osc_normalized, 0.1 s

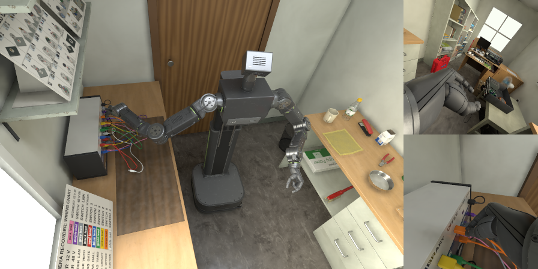R -142 -798 198, 0 -62 -79, -100 3 -2, 0, tips 10 37 105, 14 44 106, 5 38 53, -8 35 47, -18 35 43. L 501 184 202, 56 -74 -37, -76 -64 11, 13, tips 13 -21 104, 13 -57 105, 5 -36 63, -8 -34 55, -18 -33 50. Base. Camera 973 -462 1282, -63 17 -76, 17 98 8

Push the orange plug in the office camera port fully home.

[-0.002, 0.007, 0.004, 0.000, 0.000, 0.000, 0.99, 0.000, 0.000, 0.000, 0.000, 0.000, 0.000, 0.000, 0.000, 0.000, 0.000, 0.000, 0.000, 0.000, 0.000, 0.000, 0.000, -0.005, 0.001, 0.000, 0.000, 0.000, 0.67, 0.000, 0.000, 0.000, 0.000, 0.000, 0.000, 0.000, 0.000, 0.000, 0.000, 0.000, 0.000, 0.000, 0.000, 0.000, 0.000, 0.000, 0.000]
